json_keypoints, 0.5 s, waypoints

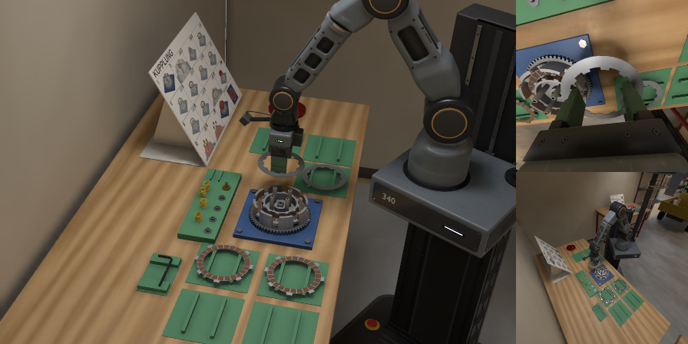R 241 -329 102, 0 0 -100, -87 -49 1, 61. Base. Camera 1421 600 1088, -63 -54 -56, -67 74 4
{"arm": {"points": [241.1, -328.5, 222.5, 275.6, -309.1, 102.2, 205.5, -348.7, 102.7]}, "base": [0.0, 0.0, 0.000]}

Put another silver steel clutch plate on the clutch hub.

{"arm": {"points": [318.8, -264.1, 226.4, 353.9, -242.3, 106.3, 281.8, -283.8, 106.6]}, "base": [-0.1, 0.0, 0.000]}
